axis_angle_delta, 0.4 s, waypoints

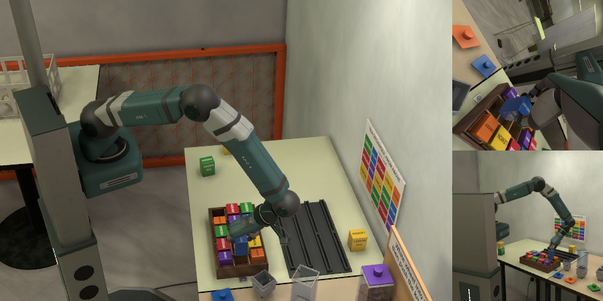R 340 -319 140, 15 39 -91, -94 35 -1, 22, tips 15 21 124, 15 72 125, 6 44 66. Base. Camera -216 -1348 1356, 36 71 -60, 89 -46 -2

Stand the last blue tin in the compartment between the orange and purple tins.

position: -0.4 -0.2 -2.9; rotation: -0.72 -0.60 -0.33 1.5; gripper: 0.7; thumb: 0.1 0.5 -0.1; index: 0.1 -0.4 0.0; middle: 0.0 0.0 0.0
base: 0.0 0.0 0.0
